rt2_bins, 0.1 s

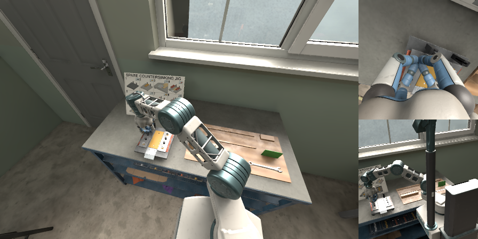R 474 489 61, 11 -4 -99, -41 -91 -1, 5, tips 0 -12 157, 12 0 157, 0 12 157, -12 0 158. Base. Camera 16 181 728, 65 16 -74, 24 -97 0

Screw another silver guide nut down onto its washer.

0 128 128 130 126 129 148 254 128 128 128 129 128 128 128 129 129 128 128 128 128 128 128
